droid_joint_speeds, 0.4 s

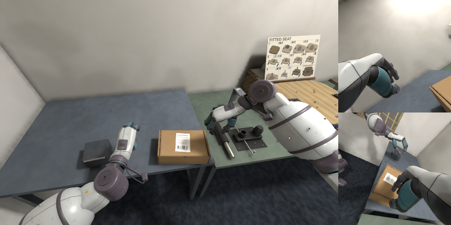R joints 48 43 -32 106 85 -86 -49, 600 -183 202, 1 0 -100, 1 100 0, 25, tips 21 35 153, 30 81 155, 6 81 154. L joints 6 44 -32 135 -48 -56 77, 554 200 201, 76 5 -65, -64 -6 -76, 14, tips 21 -41 153, 34 -75 154, 9 -75 154. Torso joints 539. Base. Head 5 44. Camera 148 7 741, 72 6 -69, 9 -100 0

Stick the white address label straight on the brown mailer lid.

[-0.05, 0.20, 0.14, 0.04, 0.18, -0.06, -0.09, 0.79, 0.000, 0.000, 0.000, 0.000, 0.000, 0.000, 0.000, 0.000, 0.000, 0.00, 0.00, 0.00, -0.01, 0.01, 0.01, 0.01, 0.88, 0.000, 0.000, 0.000, 0.000, 0.000, 0.000, 0.000, 0.000, 0.000, 0.000, 0.000, 0.000, 0.000, 0.00, 0.00]
